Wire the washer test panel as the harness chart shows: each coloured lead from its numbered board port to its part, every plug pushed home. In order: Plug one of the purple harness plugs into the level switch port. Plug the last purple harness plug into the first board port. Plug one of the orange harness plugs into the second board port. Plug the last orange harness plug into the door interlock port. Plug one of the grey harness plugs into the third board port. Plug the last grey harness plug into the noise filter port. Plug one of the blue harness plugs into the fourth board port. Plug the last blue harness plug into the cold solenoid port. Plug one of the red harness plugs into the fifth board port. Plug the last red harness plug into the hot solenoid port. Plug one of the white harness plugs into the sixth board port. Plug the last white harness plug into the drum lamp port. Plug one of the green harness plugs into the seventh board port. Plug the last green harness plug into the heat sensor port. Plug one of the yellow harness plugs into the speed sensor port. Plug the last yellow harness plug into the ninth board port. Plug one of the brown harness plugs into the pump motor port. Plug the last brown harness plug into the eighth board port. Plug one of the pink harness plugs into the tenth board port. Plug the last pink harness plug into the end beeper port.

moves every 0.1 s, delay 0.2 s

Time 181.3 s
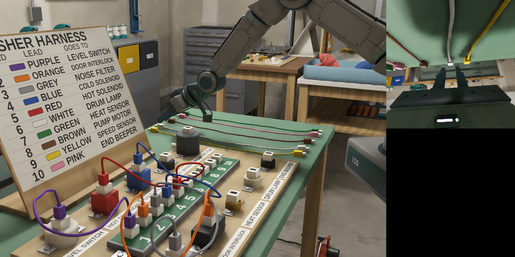C518 R472599577431562538452500412024e565498525

R500507500
hold
hold
R500500500500500500476
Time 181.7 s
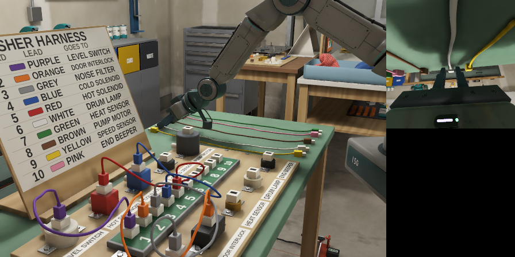C518 R472602577431562538452500413024e564500526

hold
hold
hold
hold
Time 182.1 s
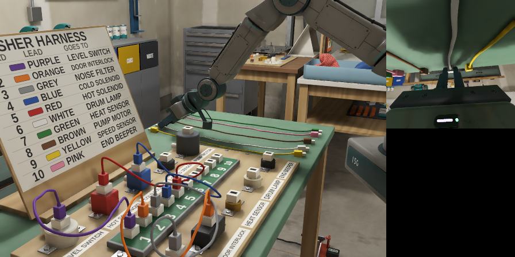C518 R472602577431562538451500413013e564500526

hold
R500498500
R500495500
R500490500
R501486499
R502480497499501500500
R503475493497502499500
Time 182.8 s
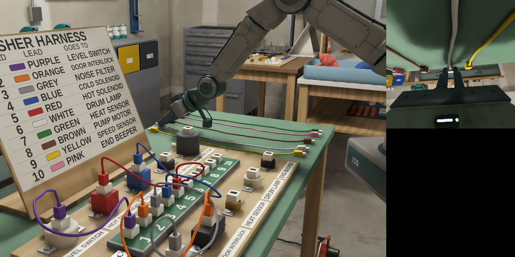C518 R472599577431562538451500413013e565498525

R505471488495504498500
R507469484492505498500
R509468478490507497500
R511467474488509496500
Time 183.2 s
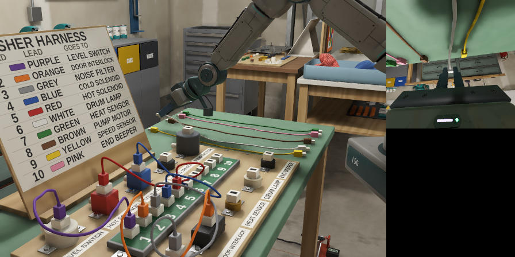C518 R474589573434565538448497415013e569488519

R512467469486510495500
R514467467485510495500
R514467467485511495500
R514468466484511495500
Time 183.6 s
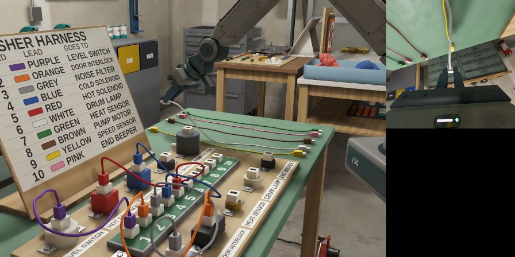C518 R479575562442575533437485424013e575477505

R512469465484511495500
R512471464484511494500
R510474462485510494500
R507476461485510494500
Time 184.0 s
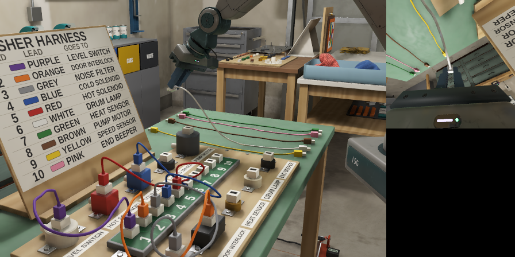C518 R485561547452585523424474440013e581470494

R505480460484510494500
R503483459484510494500
R500486457484510495500
R499488456484510495500
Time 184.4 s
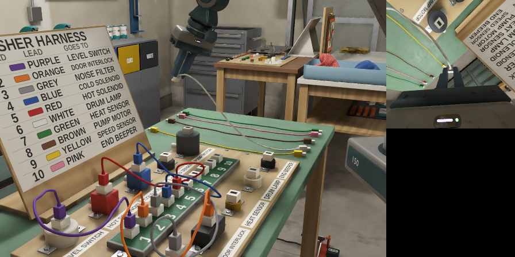C518 R488552530462592510414469458013e585467488

R499489456484510494500
R499488456484510494500
R499490456484509494500
R500493456485509495500
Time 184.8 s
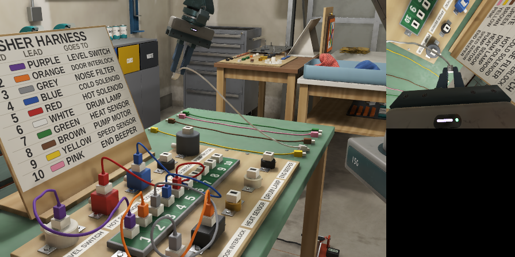C518 R488546512470595494407470479013e585466485

R501501456485510495500
R502507456484511495500
R503516457484511495500
R505523458485511496500
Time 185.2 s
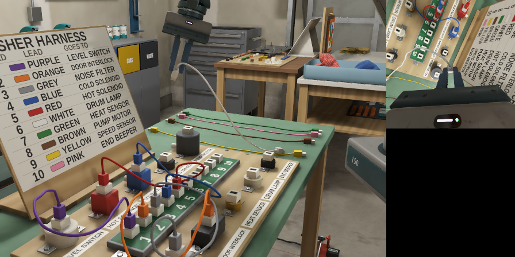C518 R488545493475594476403475499013e584467483

R506529457485511496500
R506533458485511496500
R506535459485512496500
R506535461486512496500
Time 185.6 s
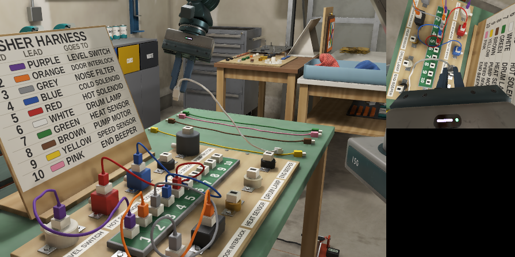C518 R490555475476588460404483520013e582468482

R506535465488510496500
R505534470489508497500
R504531476491507498500
R503527483494505499500
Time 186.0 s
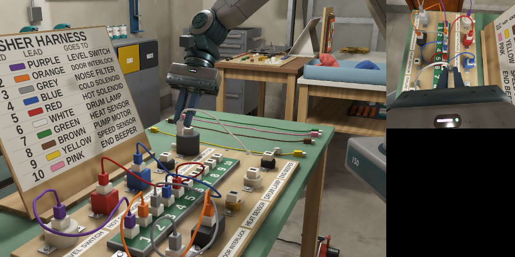C518 R493570459474581447407494537013e577471481

R502522490496503499500
R501517495
R500511498
R500506499
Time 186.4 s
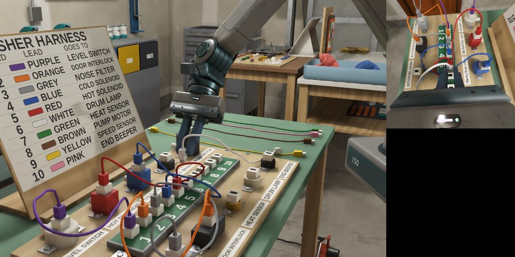C518 R494581452472577442410500544013e572475483

R500503500
hold
hold
hold
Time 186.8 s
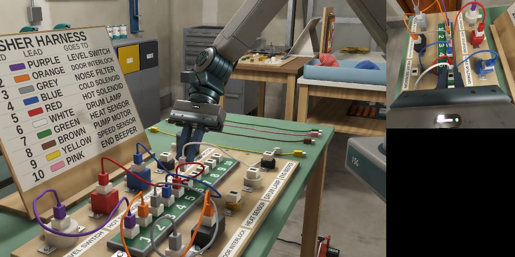C518 R494584452472577442410500543013e571476483

R502505502500501500500
R503510505501501499500
R504513506
R504512505
R503510503
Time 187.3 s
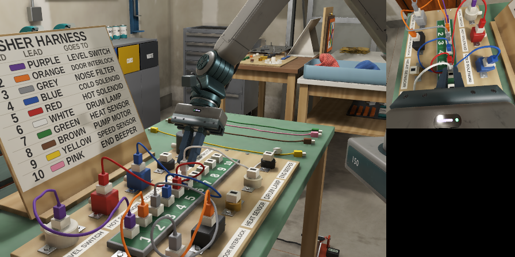C518 R495587453472577443410500544013e570477483

R501508500
R500507499
R500506499
R499506499
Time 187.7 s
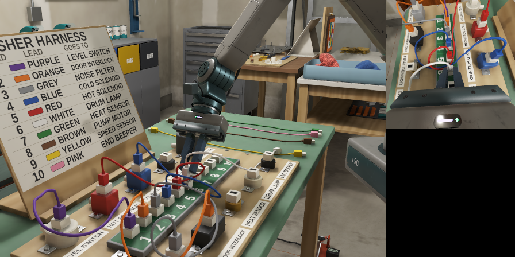C518 R495591454472577443410500544013e568478484

hold
hold
R499507498
R499510498502500499500
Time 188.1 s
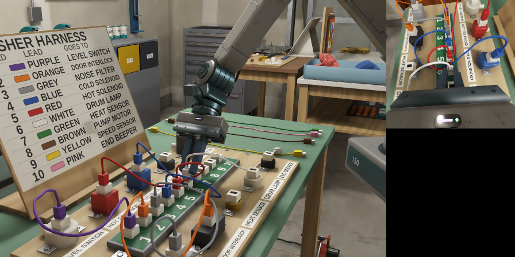C518 R495591454472577442410500544013e568478485

R499512497
R499513497
R499511497
hold
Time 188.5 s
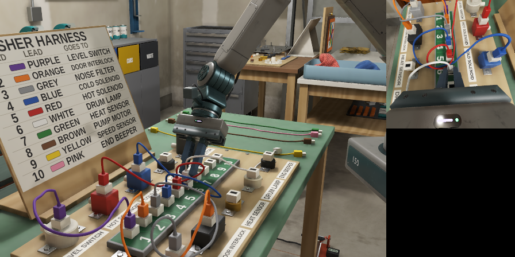C518 R495592454472577443410500544013e567479484

hold
R499506499501500499500
R500501500500500500500
R500498500
R500497500
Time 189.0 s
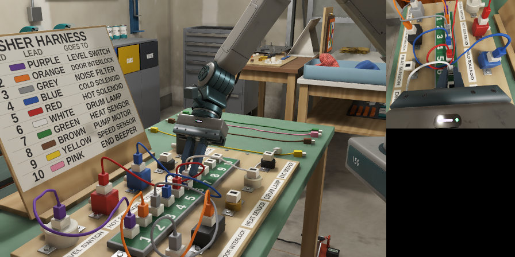C518 R495592454472577443410500544013e567479485

hold
hold
hold
R500499500
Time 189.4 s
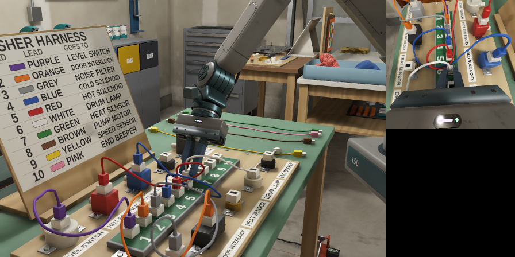C518 R495592454472578443410500544013e568479484

R500501500
hold
R500502500500500500513
hold
hold
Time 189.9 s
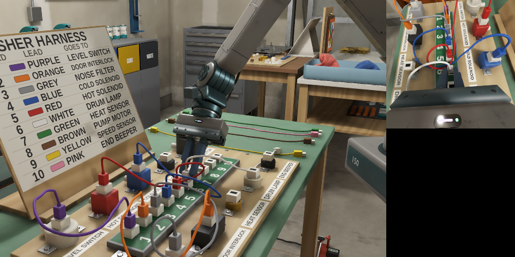C518 R495592454472577443410500544013e567479485

R500500500
hold
R501497501
R502494503
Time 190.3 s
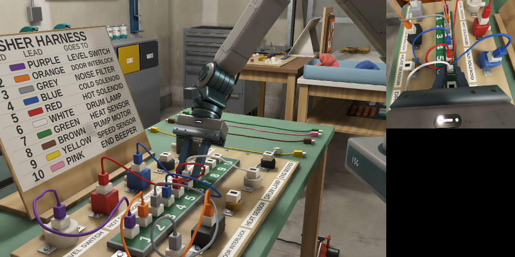C518 R495593454472577443410500544026e567479485

R503488506
R504481509
R506474513
R509468516501501499500
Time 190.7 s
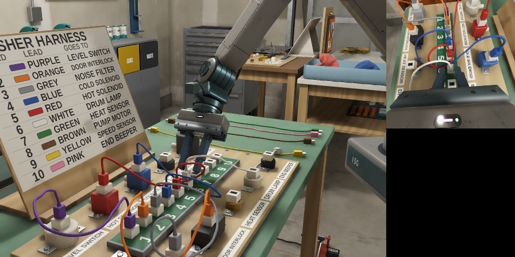C518 R496588456472577443410500544026e571476485

R513463519503501497500
R516460520505501496500
R519459522508501495500
R522462524511502493500
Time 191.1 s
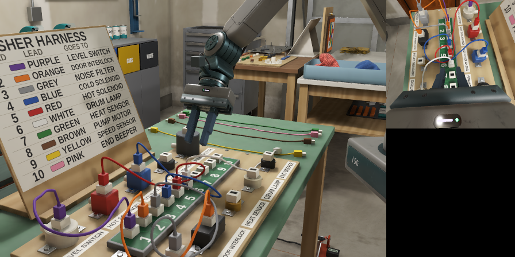C518 R502573464473580447411501545026e582468484

R526469527513503491500
R530479529515503490500
R532492531516503490500
R534504533516503489500
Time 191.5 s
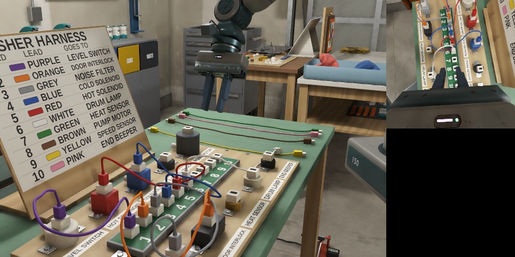C518 R512559475481591463413502549026e597460481

R536516535516503489500
R538525537517503489500
R539529537517503489500
R540530537517503489500
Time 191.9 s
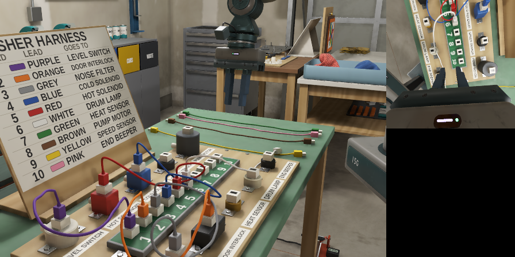C518 R527565490494599486416502554026e602459480

R540531538517503489500
R539531537516503489500
R536529535515503490500
R533525532514503491500
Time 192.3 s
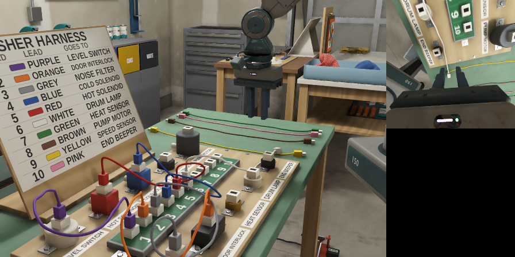C518 R544577506509599510419502559026e599460478

R528520526512502492500
R522516520510502494500
R515511513507501496500
R509507508504500497500
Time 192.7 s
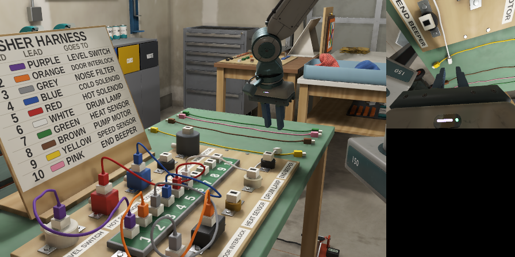C518 R555586517520594526421500562026e593462476

R504503504502500498500
hold
R500500500
hold
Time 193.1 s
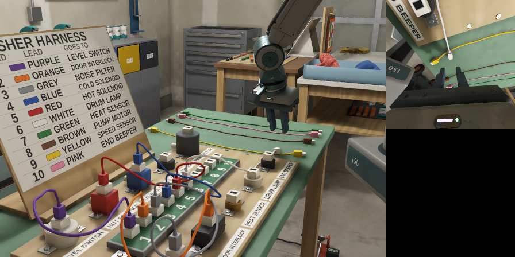C518 R558588520523593529422500562026e590464475

hold
R500503500502500499503
R499506499504500497500
R498510498507499494500
R497514497510499492500
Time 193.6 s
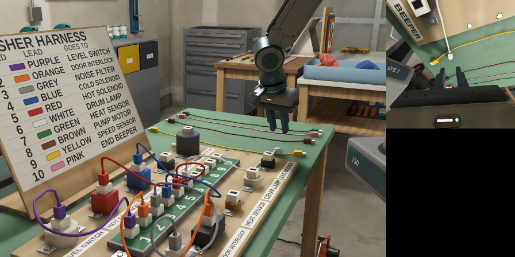C518 R558589519525591532422500562029e588465473

R498517497510499492500
R498518497508499494500
R499517499505499496500
R499516500
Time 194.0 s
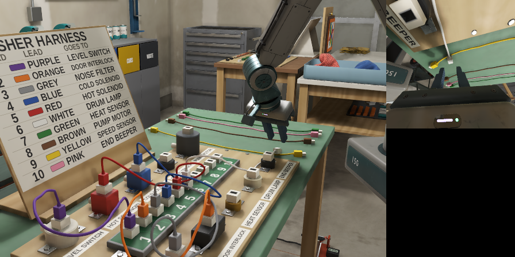C518 R557595518534583544421500561029e576473464

R500513500
R501510500
R500506500
hold
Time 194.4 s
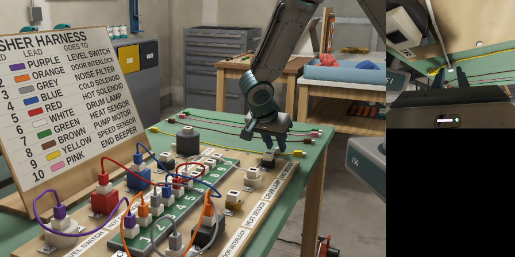C518 R557601518535582546420500560029e571478462

hold
R500500500500500500471
hold
hold
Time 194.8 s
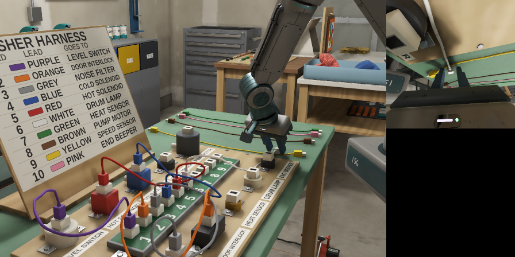C518 R556602518535582546420500560013e570478462

hold
hold
hold
R500497500
R500495500
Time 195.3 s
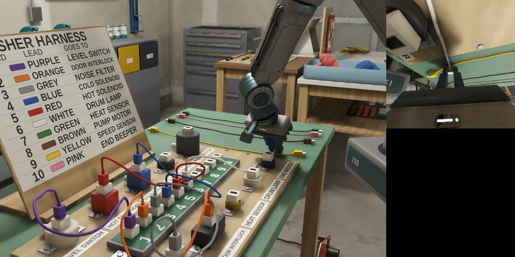C518 R556602518535582546420500560013e570479462

R500490500
R500486499
R499481497498500501500
R498478495496500502500
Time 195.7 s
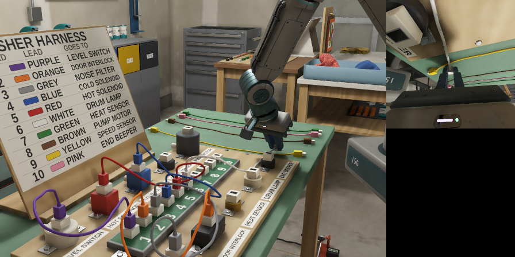C518 R556598518534582546420500560013e573476462

R496475491494499504500
R494475487492499505500
R492476482489499507500
R490478479486498509500
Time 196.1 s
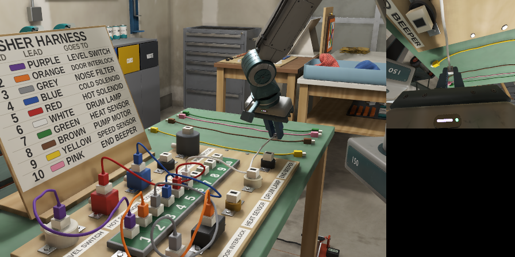C518 R555588514530587539420501560013e585467467

R490479476485498510500
R489479474484498510500
R488479473483498510500
R487479474483498510500
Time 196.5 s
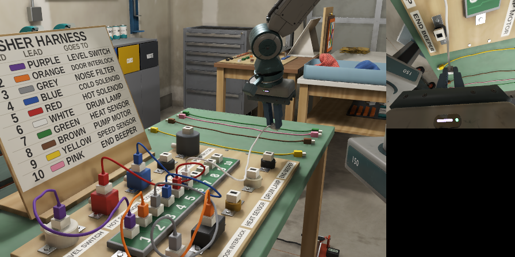C518 R551579504516597520418502557013e600459474

R488478474483498510500
R488478474483498510500
R488479473483498511500
R488482473484498511500
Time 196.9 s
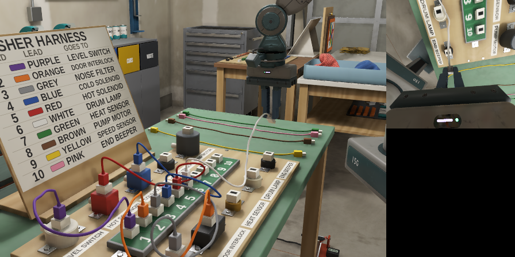C518 R546570493501600496416504554013e612456479

R488487473484498510500
R488493473483498510500
R487501473483498510500
R487507473483498511500
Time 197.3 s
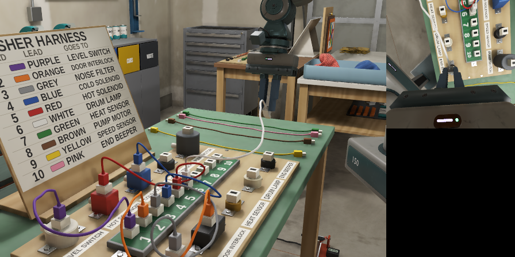C518 R541564481487595472414503550013e616455481

R487512472483498511500
R487516473484498510500
R488520477486499509500
R490522480487499508500
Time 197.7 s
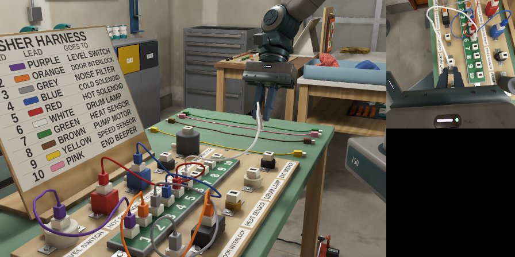C518 R535568469475583449411502546013e608457481

R493522484490499506500
R495521488493499505500
R497518492495500503500
R499515496497500501500
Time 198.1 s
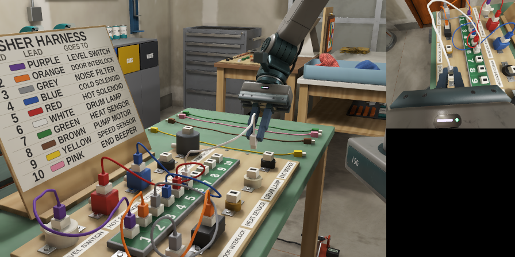C518 R531577462469571437411500545013e594461481

R500511499
R500507500
hold
hold
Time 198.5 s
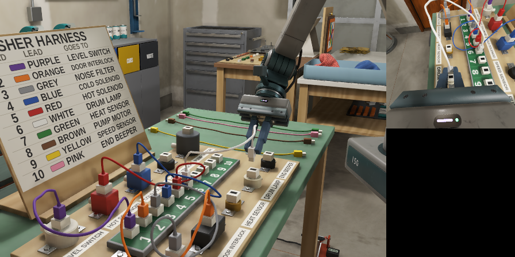C518 R531582461468569435411500545013e588464481

hold
hold
R500500500
R501502501
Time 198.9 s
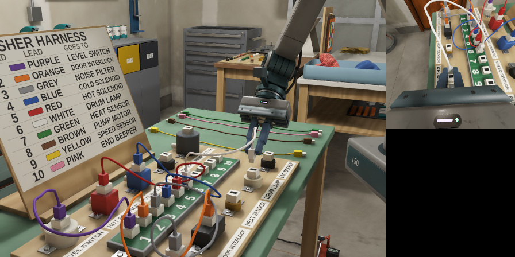C518 R531582461468569435411500545013e588464481

R502506502500500501500
R503508503
R503509503
R503509503
